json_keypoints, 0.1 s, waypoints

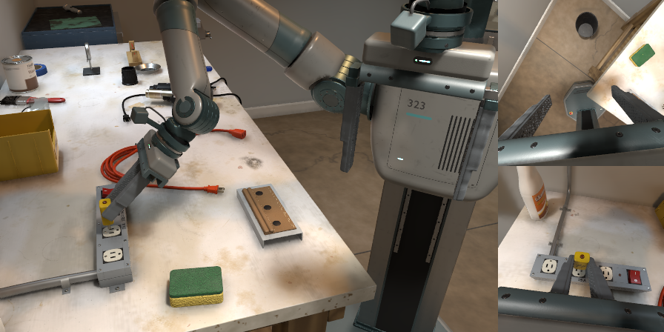R 537 -544 999, 50 -50 -71, -71 -70 0, 28. L 522 -23 1223, 0 0 -100, 0 -100 0, 128. Camera 1028 24 1510, -76 -40 -51, -47 88 1
{"right": {"points": [477.0, -483.4, 1083.4, 553.8, -526.9, 998.6, 519.8, -560.4, 998.4]}, "left": {"points": [522.6, -23.6, 1343.0, 522.3, -97.4, 1222.9, 522.3, 50.6, 1223.1]}}

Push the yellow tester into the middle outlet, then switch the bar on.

{"right": {"points": [475.9, -482.5, 1075.8, 542.7, -535.7, 991.0, 528.4, -549.8, 990.9]}, "left": {"points": [522.5, -23.7, 1342.9, 522.3, -97.6, 1222.8, 522.3, 50.4, 1223.0]}}
